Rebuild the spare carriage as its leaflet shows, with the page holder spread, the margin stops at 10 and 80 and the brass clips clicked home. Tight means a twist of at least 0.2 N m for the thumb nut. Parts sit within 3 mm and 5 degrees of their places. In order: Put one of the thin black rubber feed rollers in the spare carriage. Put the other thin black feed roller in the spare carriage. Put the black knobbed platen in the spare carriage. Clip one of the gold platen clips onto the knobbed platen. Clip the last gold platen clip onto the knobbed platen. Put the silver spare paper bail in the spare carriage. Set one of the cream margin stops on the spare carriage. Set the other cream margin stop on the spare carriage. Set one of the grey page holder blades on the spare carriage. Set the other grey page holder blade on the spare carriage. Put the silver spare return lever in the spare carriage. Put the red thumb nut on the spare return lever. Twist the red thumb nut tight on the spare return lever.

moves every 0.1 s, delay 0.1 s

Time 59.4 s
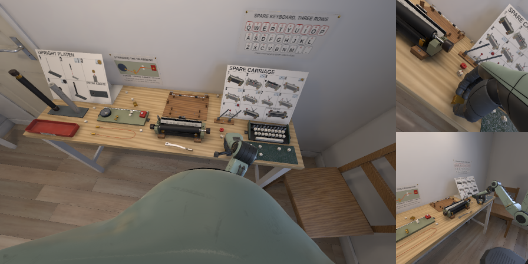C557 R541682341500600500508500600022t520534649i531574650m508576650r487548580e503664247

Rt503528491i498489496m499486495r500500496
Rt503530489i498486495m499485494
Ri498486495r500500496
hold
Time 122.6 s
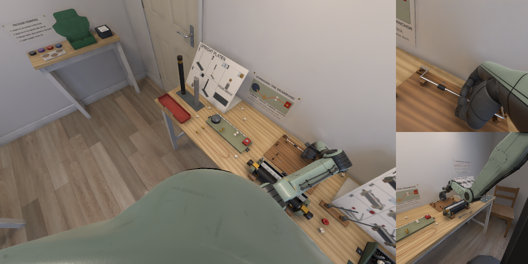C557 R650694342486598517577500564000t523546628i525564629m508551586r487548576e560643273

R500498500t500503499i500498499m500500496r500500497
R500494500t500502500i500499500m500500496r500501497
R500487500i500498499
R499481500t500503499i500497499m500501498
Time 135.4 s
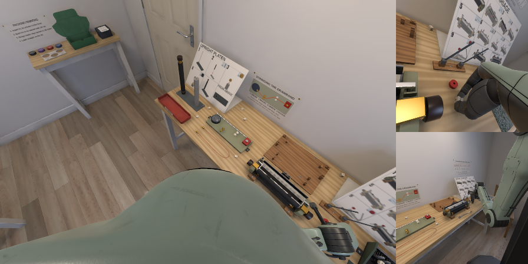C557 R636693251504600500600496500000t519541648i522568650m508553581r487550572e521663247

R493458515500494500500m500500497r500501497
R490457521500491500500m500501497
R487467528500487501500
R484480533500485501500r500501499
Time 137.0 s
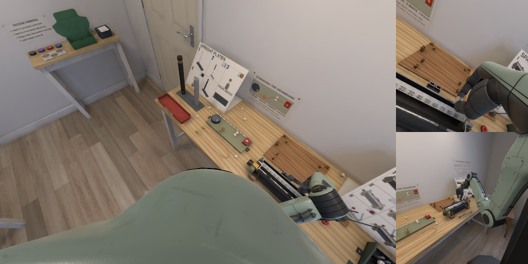C557 R617673291503600502581496558001t519542648i522568650m508554576r487552568e522662251

R499511501
R499511501499501499500
R500509500
R500505500500500500500
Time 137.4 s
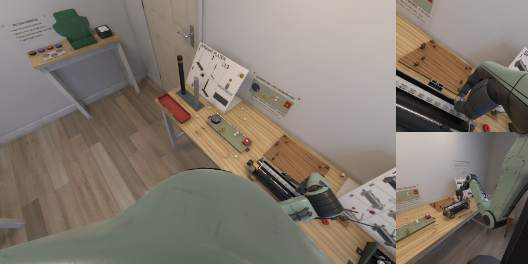C557 R617677291504600501582496557001t519542648i522569650m508554576r487552568e519663251

hold
hold
Rt501512497i502487496
Rt500503499i500497499
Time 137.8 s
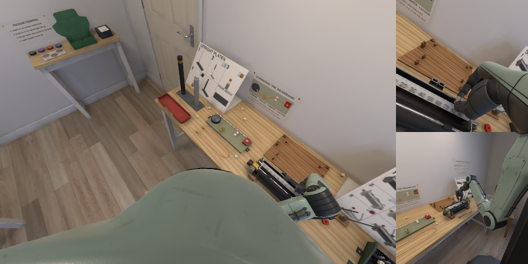C557 R617678291504600501582496557001t519541648i522569650m508554576r487552568e519663251

Rt500499500i500501500
R500501500
Rt500499500i500501500
hold
Rt500497500i499503500
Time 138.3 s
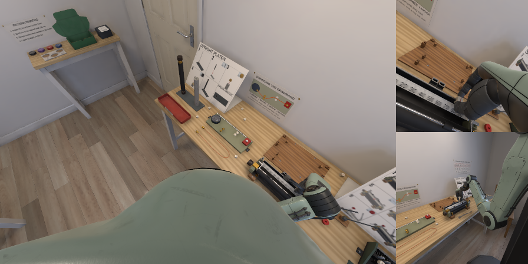C557 R617678291504600501582497557005t519539649i521571651m508554576r487552568e519663251

Rt500495500i499506499m500499505r500498504
Ri499506499r500497507
Rt501499500i500503500m500499509r500497508
Rm500500505r500499507
Rt500502500m499501505r500500505
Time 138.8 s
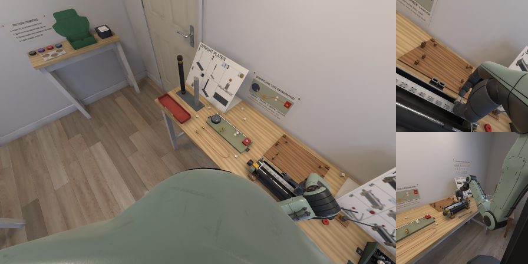C557 R617678291504600501582497557011t519535649i521577650m508553583r487548575e519663251

Rt500501500m499500503
Rm500500503r500500502
Rm500500502
R500496500500501500500t500499500i500501500m500500502
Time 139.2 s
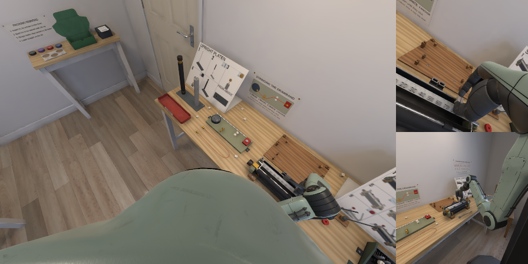C557 R617678291504600501582497557009t520536649i521576650m508553587r487548579e519663251

R500486500500503500500m500500502
R504479502501506500500
R516484506502511500500m500499501
R528493511503515500500
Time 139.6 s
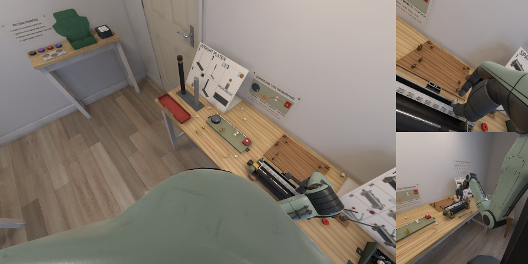C557 R617673291504600501585496553011t519536649i521577650m508553589r487548580e522662252

R535498514503517499500
R538500515503518499500
R539500515503518499500
R539500515503518498500
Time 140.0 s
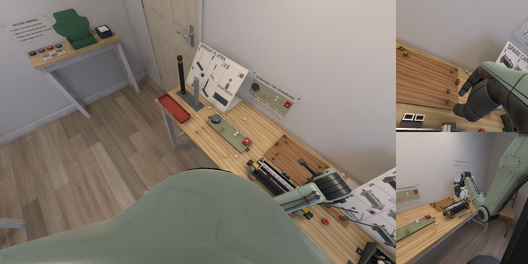C557 R634671298505600505596494526010t519536649i521577650m508552589r487548580e535658259

R539500515503518498500
R539500515503518498500
R539500515503518497500
R539500515502519497500
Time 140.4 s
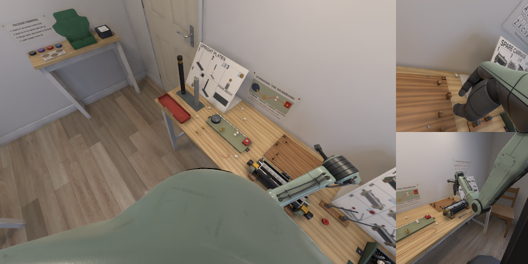C557 R652671305508599508600492498010t519536649i521577650m508552589r487548580e547652266

R538500516502519497500
R538500516502518496500
R537502515502518496500
R533506513502517497500
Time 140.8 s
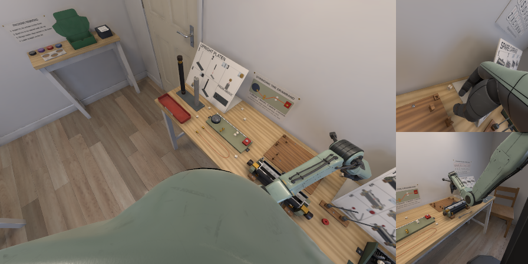C557 R669671311514599508595489470010t519536649i521577650m508552589r487548580e559642276

R527513511502516497500
R522520509501514497500
R515529507501510497500
R508532504501506498500
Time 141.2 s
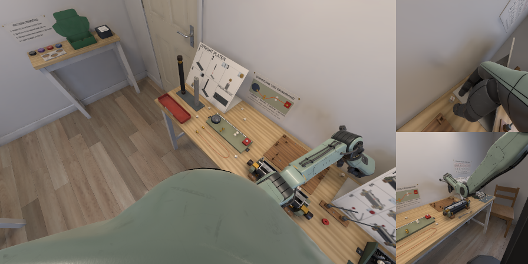C557 R681678316519598507585487449010t519536649i521577650m508552589r487548580e568632283

R503521501
R500507500
hold
hold
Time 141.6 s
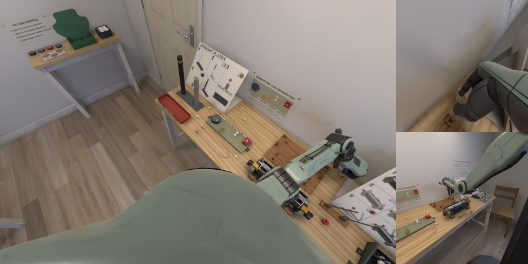C557 R683686317520598507583487446010t519536649i521577650m508552589r487548580e568631284

R507506495
R514512490501500501500
R516514488
R514514489501501501500
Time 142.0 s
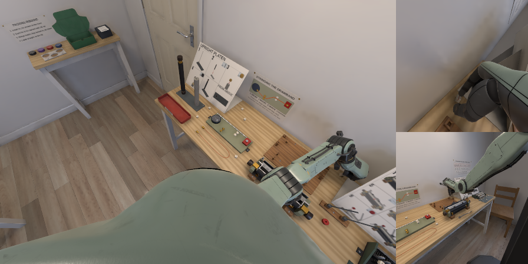C557 R686688315520598508583487446010t519536649i521577650m508552589r487548580e571629283

R509513493
R504511496500500500500
R501507498
R501501499
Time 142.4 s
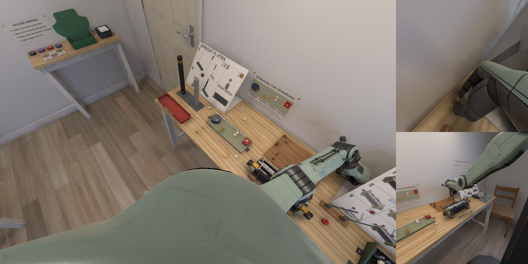C557 R690694311519598508583489445010t519536649i521577650m508552589r487548580e577623283

hold
Rt500502500i500497500
Rt500505500i500494500
Ri500494500
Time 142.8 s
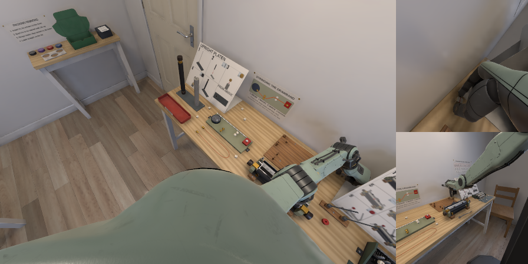C557 R690694311519598508583489445009t520536649i521576651m508552589r487548580e577623283

Rt500505500i501493500
Rt500504500i501494500
Rt500502500i501497500
Rt500507498i501492497m500500499r500500499
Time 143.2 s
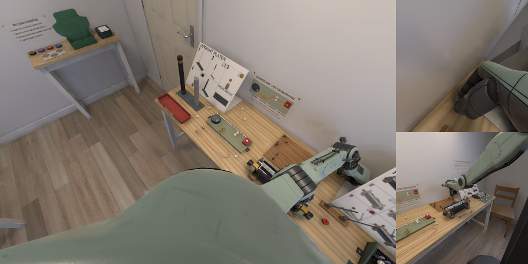C557 R690694311519598508583489445003t520540649i522570651m508552589r487548580e577623283

Rt501514495i502486494m500500496r500500496
Rt502519493i503481492
Rm500500496r500500496
Rt502519493m500500496r500500497
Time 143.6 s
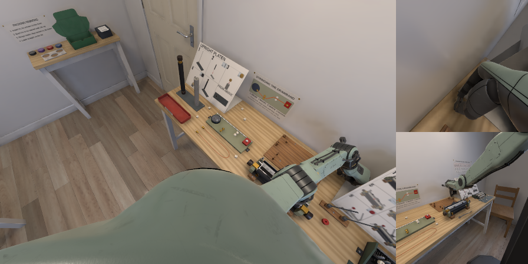C557 R690694311519598508583489445000t520541648i522568650m508552586r487548576e577623283

Rt502519494m500500496r500500497
Rt501516495i502485494m500500496r500500497
R499499501t501509498i501491498m500500496r500501497
R493491505t501508498i501492498m500500496r500501497
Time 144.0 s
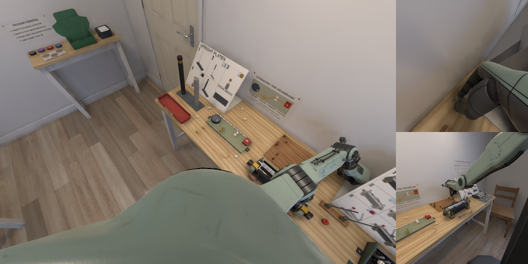C557 R690694311519598508583489445000t520541648i522568650m508552581r487549572e576623283

R486481510r500501497
R480477514t502510498i502490497m500501497r500501497
R477478516500499500500t502512497i502489496r500501498
R474485511500495500500t502514496i502487495m500501498r500502499
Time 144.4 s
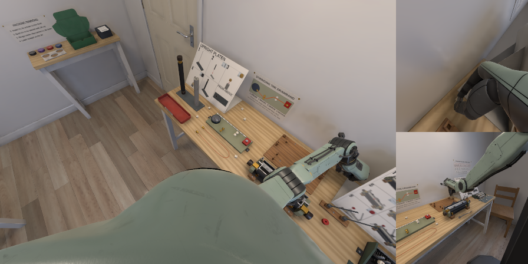C557 R683686316519598508583488446001t520540649i522568651m508553577r487550568e568632283

R472492505500491500500t502516495i502485494r500502499
R470495501500489501500t502518494i503484494
R467495500500487501500t502519493i503482493
R463496500500485500500
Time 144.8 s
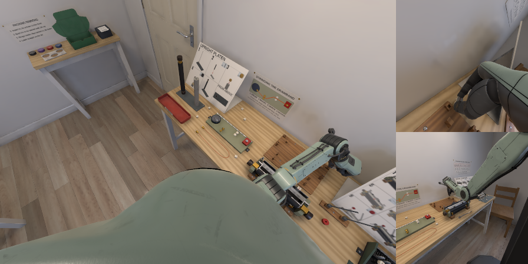C557 R671682318518598511590488458001t520541649i522568650m508554576r487552567e556644277

R459496500500484500500
R457494500500483501500
R455494500500483501500
R455495500501482501500
